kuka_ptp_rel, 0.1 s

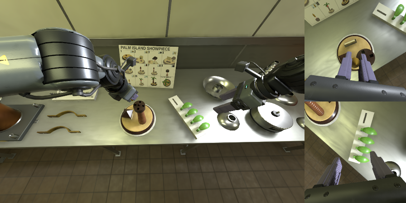R joints 142 65 -116 117 -76 28 -85, 451 -287 290, 24 29 -93, 78 -63 0, 68. L joints 140 28 -118 112 -56 18 -46, 507 80 282, 37 -18 -91, -67 -74 -13, 20. Torso joints 553. Base. Camera 231 -2 634, 56 -1 -83, -2 -100 0

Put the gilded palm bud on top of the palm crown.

L: PTP_REL {A1 -1.06, A2 1.52, A3 0.47, A4 0.43, A5 1.95, A6 0.22, A7 -1.57}
L: GRIP(15.3)
